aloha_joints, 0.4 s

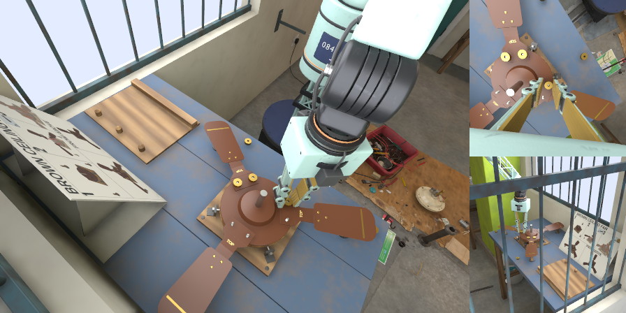R joints -13 55 85 1 41 -31, 895 199 96, -2 1 -100, -69 73 2, 27. Torso joints 158. Camera 1220 198 610, -53 -27 -81, -59 80 12
[-0.223, 0.954, 1.489, 0.015, 0.712, -0.546, 0.16, 0.158]

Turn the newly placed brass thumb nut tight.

[-0.236, 0.950, 1.500, 0.001, 0.689, -0.518, 0.15, 0.158]
